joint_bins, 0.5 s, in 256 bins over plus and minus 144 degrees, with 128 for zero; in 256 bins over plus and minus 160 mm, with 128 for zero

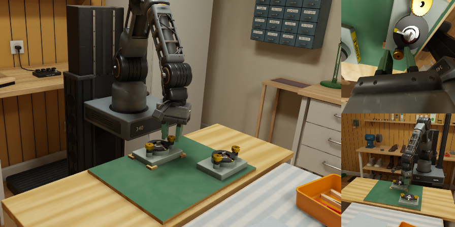R joints 20 18 120 -1 42 -137, 420 -136 74, 0 -1 -100, -89 -45 1, 31. Torso joints 478. Base. Camera 1051 -854 482, -63 70 -33, 73 68 6

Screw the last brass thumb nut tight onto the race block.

128 128 128 128 128 116 34 128 128 128 128
